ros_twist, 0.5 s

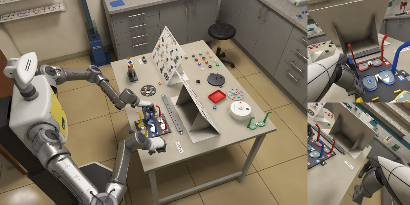R 569 -270 151, 0 0 -100, 99 12 0, 12, tips 16 31 122, 18 71 123, 7 46 80, -11 43 71. L 625 61 32, 4 -38 -92, -100 -8 -1, 0, tips 18 -39 121, 19 -62 123, 7 -48 68, -12 -46 60. Base. Camera 411 -930 1298, 16 65 -74, 95 -31 -7

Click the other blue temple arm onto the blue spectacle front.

right_twist: {linear: {x: 0.001, y: 0.000, z: 0.000}, angular: {x: 0.00, y: 0.00, z: 0.00}}
right_gripper: {position: 0.012}
right_thumb: {thumb_x: 0.000, thumb_y: 0.000, thumb_z: 0.000}
right_index: {index_x: 0.000, index_y: 0.000, index_z: 0.000}
right_middle: {middle_x: 0.000, middle_y: 0.000, middle_z: 0.000}
right_ring: {ring_x: 0.000, ring_y: 0.000, ring_z: 0.000}
left_twist: {linear: {x: 0.000, y: -0.001, z: -0.005}, angular: {x: 0.00, y: 0.00, z: 0.00}}
left_gripper: {position: 0.000}
left_thumb: {thumb_x: 0.000, thumb_y: 0.012, thumb_z: 0.006}
left_index: {index_x: -0.003, index_y: -0.008, index_z: 0.007}
left_middle: {middle_x: 0.000, middle_y: 0.000, middle_z: 0.000}
left_ring: {ring_x: 0.000, ring_y: 0.000, ring_z: 0.000}
cmd_vel: {linear: {x: 0.000, y: 0.000}, angular: {z: 0.000}}
